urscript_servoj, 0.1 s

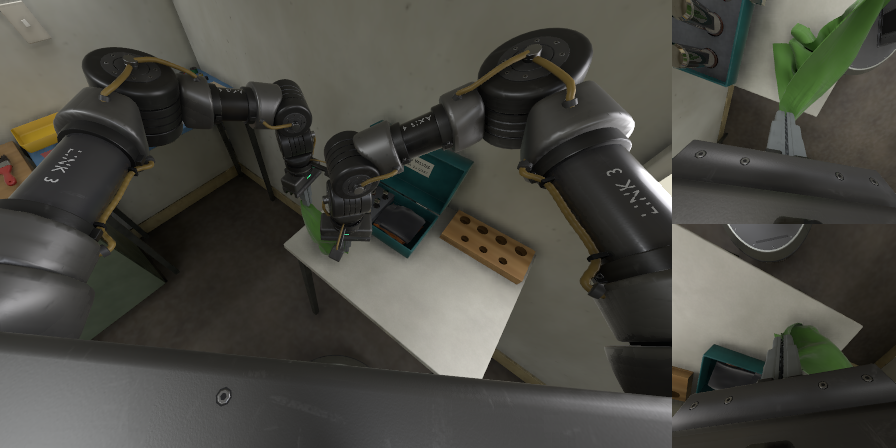R joints 99 -5 -117 102 -61 0 13, 437 12 144, 6 1 -100, -6 100 1, 2. L joints 94 13 -113 78 -67 11 39, 582 131 143, -2 -5 -100, -89 45 0, 1. Torso joints 827. Base. Head 5 55. Camera 122 7 692, 57 5 -82, 9 -100 0
servoj([1.7321, -0.0937, -2.0373, 1.7865, -1.0727, 0.0001, 0.2230]) # right
rq_move(250) # right
servoj([1.6407, 0.2258, -1.9773, 1.3566, -1.1669, 0.1837, 0.6811]) # left
rq_move(252) # left
set_torso([0.827])
set_base([0.000, 0.000, 0.0000])
set_head([0.0856, 0.9594])

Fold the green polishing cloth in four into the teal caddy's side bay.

servoj([1.7984, -0.0496, -2.0168, 1.8582, -1.0683, 0.0359, 0.0808]) # right
rq_move(248) # right
servoj([1.6858, 0.2226, -1.9572, 1.3745, -1.2050, 0.2237, 0.6717]) # left
rq_move(249) # left
set_base([0.000, 0.000, 0.0003])
set_head([0.0869, 0.9594])
